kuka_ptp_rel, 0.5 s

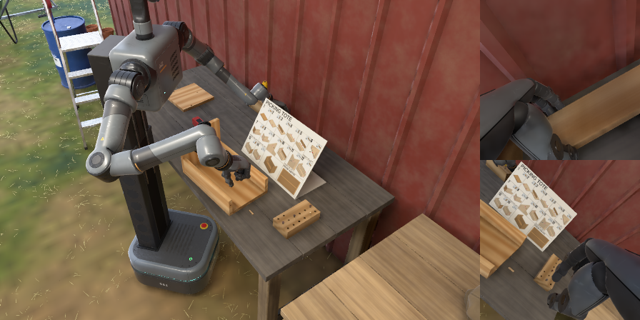R joints -2 61 10 119 87 -79 -32, 479 -347 1136, 0 0 -100, 58 82 0, 8, tips 17 29 123, 25 63 125, 6 44 75, -13 40 66. L joints 4 52 -40 65 4 -25 103, 505 524 801, 16 -14 -98, -67 -74 0, 58, tips 17 -11 124, 27 -85 125, 6 -86 125, -16 -86 121. Torso joints 836. Base. Camera 735 -1257 2048, -19 73 -66, 97 24 -1

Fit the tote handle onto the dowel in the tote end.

R: GRIP(8.1)
L: PTP_REL {A1 -0.46, A2 0.19, A3 0.26, A4 0.25, A5 -0.15, A6 0.16, A7 0.07}
L: GRIP(64.7)
L: SET_thumb({thumb_x -1.8, thumb_y 28.0, thumb_z 4.1})
L: SET_index({index_x 1.1, index_y -17.6, index_z 1.0})
L: SET_middle({middle_x 0.0, middle_y -13.2, middle_z 1.1})
L: SET_ring({ring_x 0.0, ring_y -7.7, ring_z 0.1})
SET_base({forward 0.0, left 0.0, turn_left 0.04})
